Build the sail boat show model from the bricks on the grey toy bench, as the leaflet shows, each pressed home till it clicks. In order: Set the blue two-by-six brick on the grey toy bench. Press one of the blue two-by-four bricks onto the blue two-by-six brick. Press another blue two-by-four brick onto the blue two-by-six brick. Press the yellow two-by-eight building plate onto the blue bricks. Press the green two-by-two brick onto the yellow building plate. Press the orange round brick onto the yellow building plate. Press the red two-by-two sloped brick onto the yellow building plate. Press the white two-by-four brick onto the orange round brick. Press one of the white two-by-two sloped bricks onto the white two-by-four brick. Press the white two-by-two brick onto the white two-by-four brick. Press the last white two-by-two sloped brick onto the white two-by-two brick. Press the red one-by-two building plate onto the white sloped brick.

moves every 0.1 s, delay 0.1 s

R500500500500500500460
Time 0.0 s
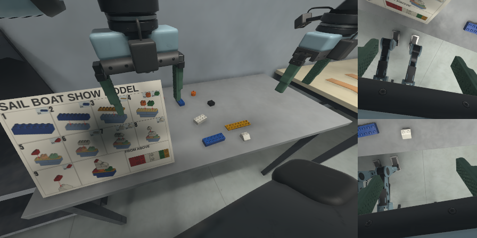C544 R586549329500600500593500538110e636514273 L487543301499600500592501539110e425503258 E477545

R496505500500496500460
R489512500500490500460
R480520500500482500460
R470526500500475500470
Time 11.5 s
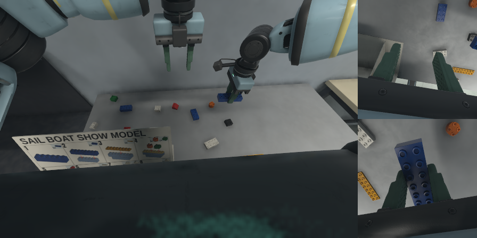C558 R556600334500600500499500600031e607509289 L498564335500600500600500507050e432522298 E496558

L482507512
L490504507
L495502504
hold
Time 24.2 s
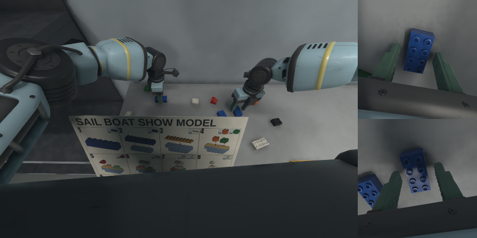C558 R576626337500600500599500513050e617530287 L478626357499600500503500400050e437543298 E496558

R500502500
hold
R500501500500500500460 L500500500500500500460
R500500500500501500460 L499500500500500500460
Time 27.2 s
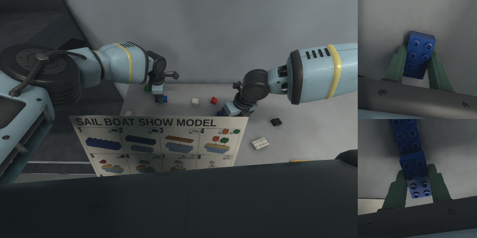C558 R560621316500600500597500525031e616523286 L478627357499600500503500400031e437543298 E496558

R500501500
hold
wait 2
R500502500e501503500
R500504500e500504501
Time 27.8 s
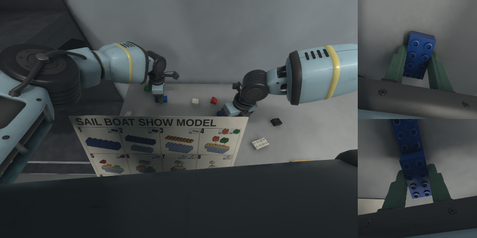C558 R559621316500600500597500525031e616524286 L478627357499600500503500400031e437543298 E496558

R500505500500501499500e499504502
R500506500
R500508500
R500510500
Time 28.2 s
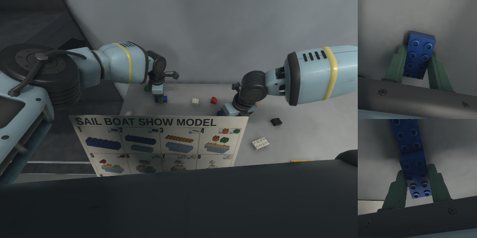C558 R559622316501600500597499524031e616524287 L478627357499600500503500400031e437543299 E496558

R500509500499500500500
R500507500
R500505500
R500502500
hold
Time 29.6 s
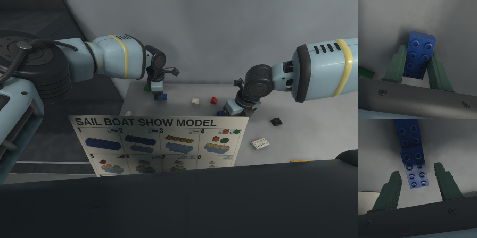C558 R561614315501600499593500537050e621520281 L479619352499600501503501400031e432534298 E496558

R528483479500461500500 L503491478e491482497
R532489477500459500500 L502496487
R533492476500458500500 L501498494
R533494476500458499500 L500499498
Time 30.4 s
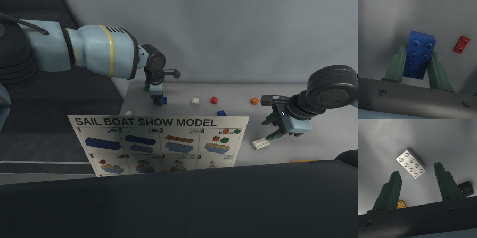C558 R587604295500600501501499600050e645533245 L480615344499600500503500400031e429528297 E496558

R514497490499482500500
R509498494500489500500
R505498497500495499500
R502499499500498499500
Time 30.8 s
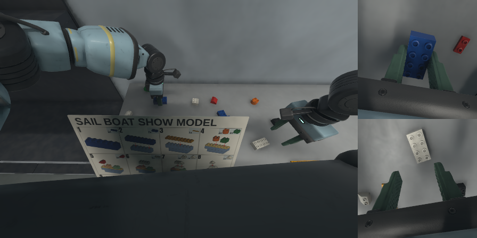C558 R592603291499600500477499597050e647540238 L480615344499600500503500400031e429528296 E496558

hold
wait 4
R501500500
R501500500500501500500
R501500500
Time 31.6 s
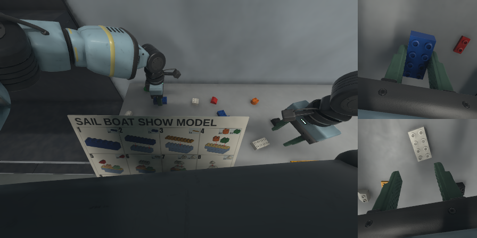C558 R593602291500600500476500597050e647540237 L480615344499600500503500400031e429528296 E496558

R501500500500501500500
R502500499
R502500499500501500500
R502500500e500499499
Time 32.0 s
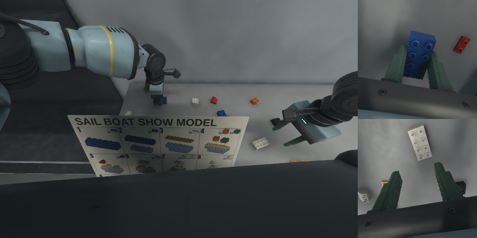C558 R593602291500600500477500597050e648541237 L480615344499600500503500400031e429528296 E496558

R502500500500502500500e500499500
R502501499e500501499
R502501499500501501500e500503498
R501500500500501501500
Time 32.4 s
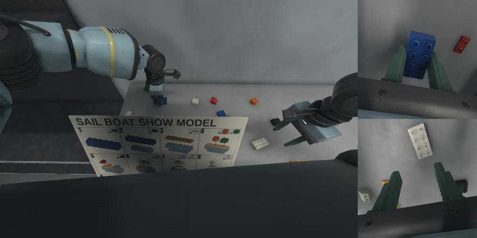C558 R594603291500600500479500598050e648542236 L480616344499600500503500400031e429529297 E496558

R501501500
R500501500500501500500
R500501500500502501500
Re500505498
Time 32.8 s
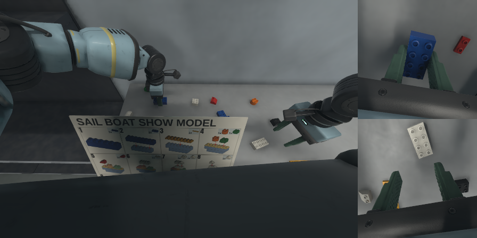C558 R594604291499600500481499598050e648543235 L480616344499600500503500400031e429529297 E496558

R499501500499501501500e500506499
R498501500e500498502
R498500501e500494502
R497501501500500501500e500494503
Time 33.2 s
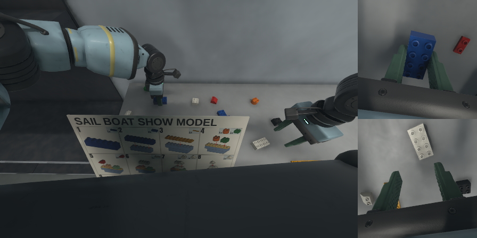C558 R594603291498600500483500598050e648543235 L480615344499600500503500400031e429528296 E496558

R497502501e500495503
R497501502e500493504
R496501502500500501500e499523501
R496500502e500510503
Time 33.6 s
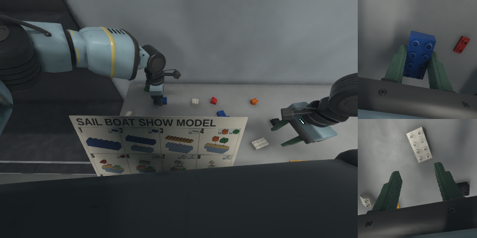C558 R592605292497600500482500598050e648541238 L480616344499600500503500400031e429529297 E496558

R496501502500500501500e500510503
R495499503e500507505
R494499504500499501500e499504507
R494500504e499502508
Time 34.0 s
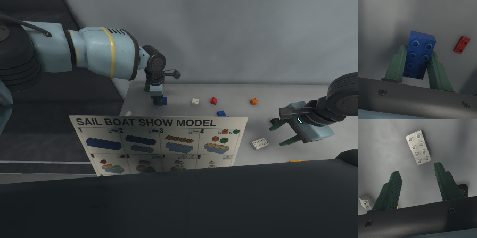C558 R592605292497600500482500598050e647542238 L480616344499600500503500400031e429529297 E496558

R494500503500499500500
R496499503501499499500
R497499503501498499500
R497499502
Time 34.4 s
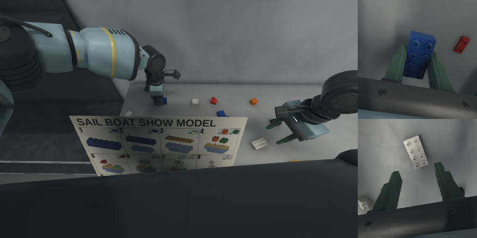C558 R590605294497600500480499598050e647543242 L480616344499600500503500400031e429529297 E496558

R498499502
R498499502500499499500
R498499502
R498499502500499499500
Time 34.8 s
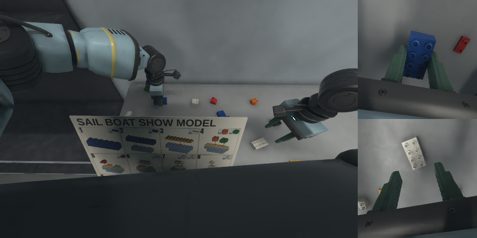C558 R588604295498600500479500598050e646543244 L480616344499600500503500400031e429529297 E496558

R499499501500499499500
R500499501
R500499501500499499500
hold
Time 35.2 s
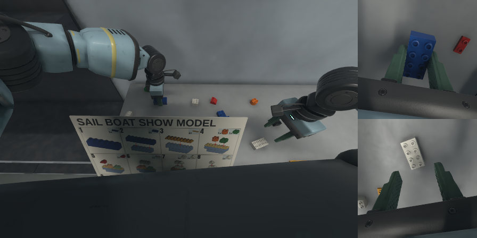C558 R588604295499600500478500597050e646543245 L480616344499600500503500400031e429529297 E496558

R499500501
hold
hold
Re499493502
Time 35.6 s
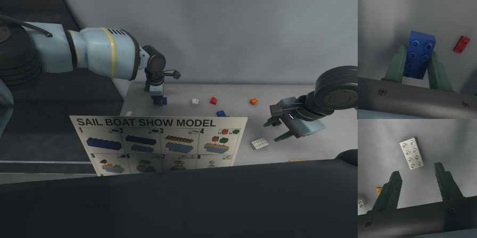C558 R588604296500600500477500597050e646543246 L480616344499600500503500400031e429529297 E496558

Re499491502
hold
Re499489502
R500500500
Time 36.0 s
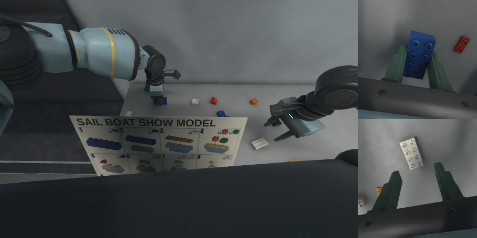C558 R588604296500600500477500597050e646539246 L480616344499600500503500400031e429529297 E496558

hold
hold
R502503498
R506506494
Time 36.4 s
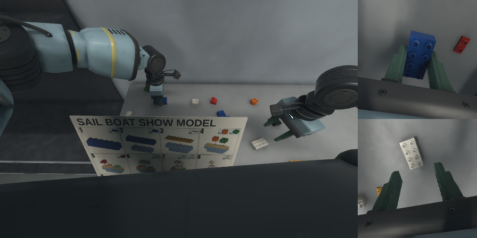C558 R588604296500600500477500597050e646539246 L480616344499600500503500400031e429529297 E496558

R511511490
R515516487500499500500
R516518486
R516518485
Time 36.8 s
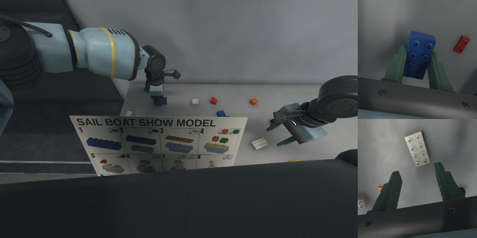C558 R593609291499600500476500597050e648543237 L480616344499600500503500400031e429529297 E496558

R514516487
R510512490
R507507494500500499500
R504504497
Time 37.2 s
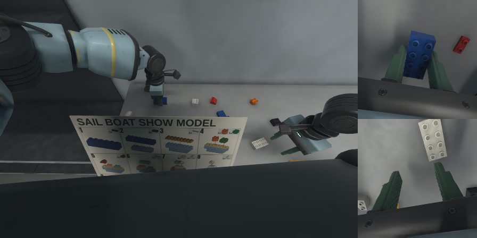C558 R598615286499600500476500597050e648546230 L480616344499600500503500400031e429529297 E496558

hold
hold
R500500500
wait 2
R501500500e499505497
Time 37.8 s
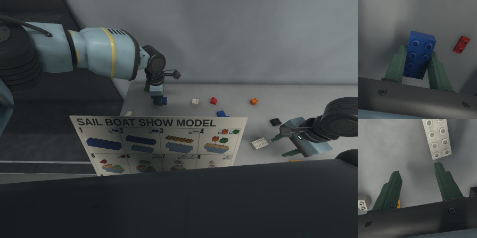C558 R599616285500600500476500597050e649547229 L480616344499600500503500400031e429529297 E496558

Re499508497
hold
Re499507498
hold
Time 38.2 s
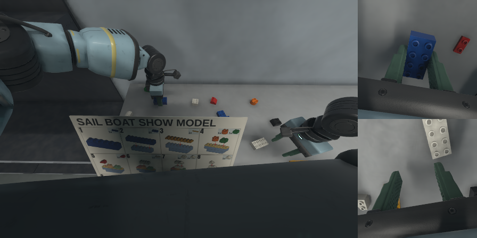C558 R599616285500600500476500597050e648549228 L480616344499600500503500400031e429529297 E496558

Re499511497
R501500499e498515496
Re498515496
Re498517495
